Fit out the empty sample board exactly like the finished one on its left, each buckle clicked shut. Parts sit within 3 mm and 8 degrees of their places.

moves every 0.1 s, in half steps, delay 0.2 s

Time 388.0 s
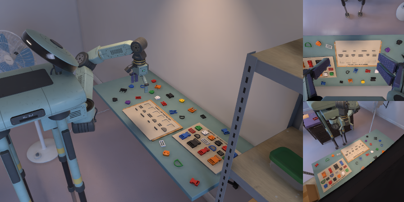C534 R483689569500600500448500585120e405664596

hold
B501502501
B503507504
B506514508
B510521512
B513527515
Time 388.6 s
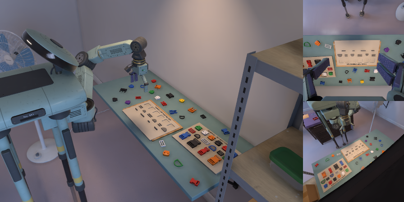C534 R482689573500600500447500585120e403664599

B515532517
B516536519
B517538521
B518541523
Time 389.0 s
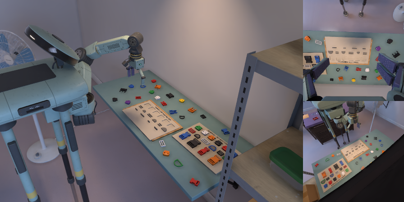C534 R476689593500600500442500582120e396664615

B519541523
B518540523
B517538522
B515534519
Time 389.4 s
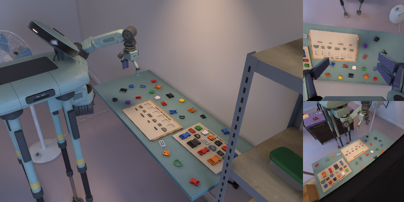C534 R465689620500600500437500578120e384664637

B514530516
B511524514
B509519511
B506512507
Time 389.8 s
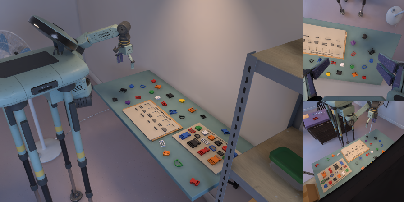C534 R456689640500600500433500574120e375664652

hold
hold
hold
hold
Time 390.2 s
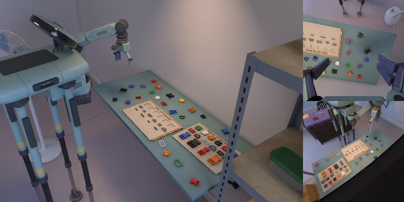C534 R454689644500600500432500573120e372664655

hold
hold
R517514490500504500460
R540534477500510500460
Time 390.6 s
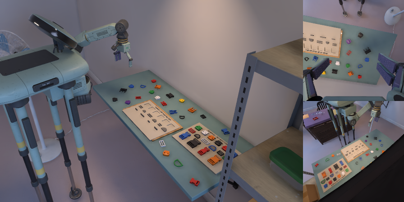C534 R454689644500600500432500573120e372664655

R567556463500516500460
R588570454500522500460
R597576449500524500460e603532529
R600578446501526498460e612542527
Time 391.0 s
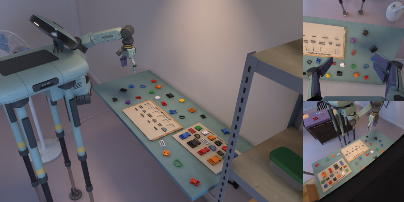C534 R467700637499600500441500581097e385666659

R598574445501526498460
R599574443499526497467
R599572443499524497500
R600570446501524498500
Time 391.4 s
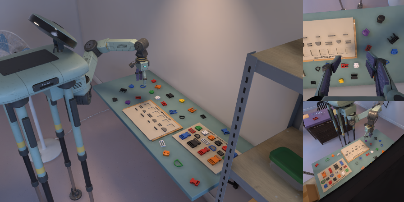C534 R489716625499600500457500590061e409674662

R600566446501526498500
R597564447499526497500
R597562447500524496500
R600560446500524496500
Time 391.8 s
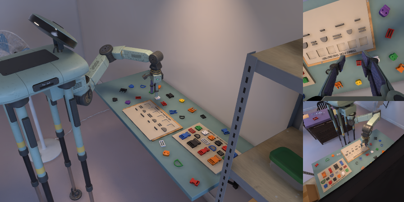C534 R510731614499600500475500597046e432681657

R600556446501524498500
R599552448501524498500
R600546446501526498500
R594536450502524496500
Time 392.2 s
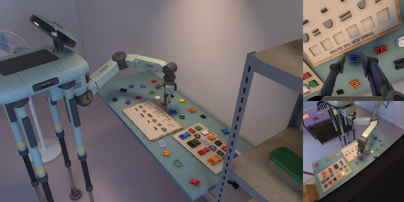C534 R531743602499600500493500600046e453689646

R575528460500520496500
R552518474499512497500
R526508489501506498500
hold
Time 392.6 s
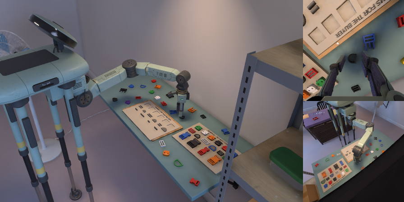C534 R547750593499600500507500600046e467694632

R502500501
hold
R500502500
R500514500499498497500
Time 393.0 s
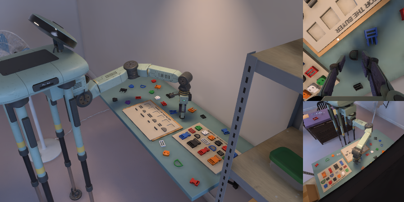C534 R549750592500600500508500600046e467695631

R502526501
R502526501
R500518500500500500460
R500510500500500500460
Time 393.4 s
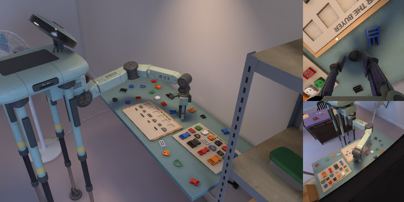C534 R549754592501600500507500600046e467697632

R500506500500500500460
R502502501500500500461
hold
R500500500
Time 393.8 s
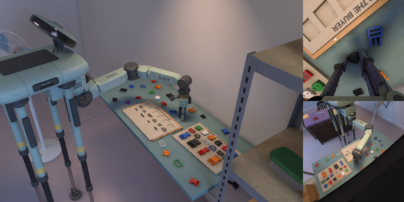C534 R549756593501600500507500600029e467697632

hold
R500498500
R500484500
R497472501500498500500
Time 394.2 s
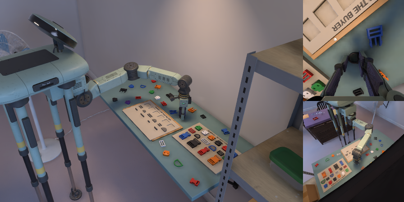C534 R549756593501600500507500600029e467697632

R486468503500486500500
R472472506500470500500
R452466511500450500500
R437458515499434502500
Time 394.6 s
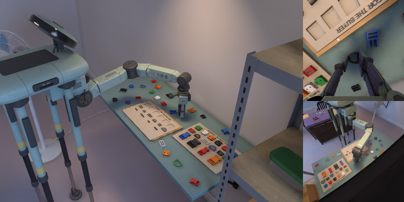C534 R546750593501600500496500600029e465694635

R429470516499428502500e448460543
R428488518499426502500
R428500518499424502500
R429500516497426501500
